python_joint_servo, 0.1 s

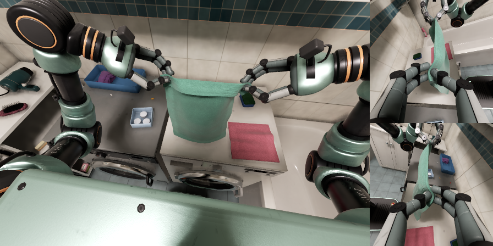R joints 40 28 133 92 -103 58, 412 -109 1244, 22 80 -56, 93 1 37, 0, tips 0 -7 143, 12 7 145, -12 8 145. L joints 40 26 134 90 -105 60, 411 105 1244, 24 -79 -56, -93 -1 -37, 0, tips 0 6 142, 12 -10 146, -12 -10 144. Torso joints 735. Base. Head 9 57. Camera 123 10 1482, 53 8 -84, 15 -99 0
right.servo_j([0.692, 0.481, 2.324, 1.601, -1.805, 1.012])
right.gripper.move(0.000)
right.move_thumb(0.000, -0.007, 0.143)
right.move_index(0.012, 0.007, 0.145)
right.move_middle(-0.012, 0.008, 0.145)
left.servo_j([0.694, 0.450, 2.345, 1.566, -1.825, 1.045])
left.gripper.move(0.000)
left.move_thumb(0.000, 0.006, 0.142)
left.move_index(0.012, -0.010, 0.146)
left.move_middle(-0.012, -0.010, 0.144)
torso.move(0.735)
base.move(0.000, 0.000, 0.000)
head.move(0.149, 1.001)

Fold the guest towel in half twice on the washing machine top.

right.servo_j([0.694, 0.508, 2.345, 1.701, -1.816, 1.160])
right.move_thumb(0.000, 0.014, 0.130)
right.move_index(0.012, -0.011, 0.136)
right.move_middle(-0.012, -0.007, 0.137)
left.servo_j([0.694, 0.484, 2.362, 1.677, -1.826, 1.184])
left.move_thumb(0.000, -0.012, 0.131)
left.move_index(0.012, 0.009, 0.136)
left.move_middle(-0.012, 0.005, 0.137)
head.move(0.147, 1.000)
